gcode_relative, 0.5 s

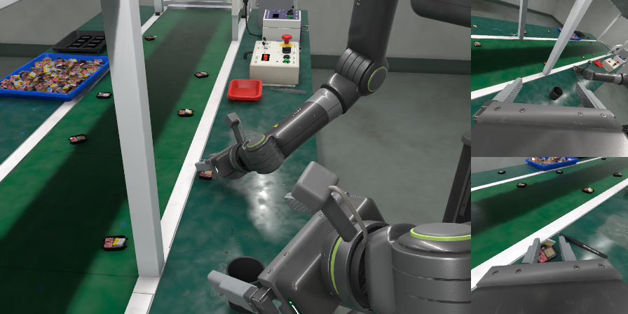R 313 -495 795, 9 -88 -47, -99 -14 6, 38. L 624 47 1077, -2 -90 -44, -95 -12 29, 110. Camera 880 325 1400, -54 -67 -51, -78 62 0

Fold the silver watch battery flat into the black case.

T1 G91 G1 X-14.2 Y-9.4 Z25.6
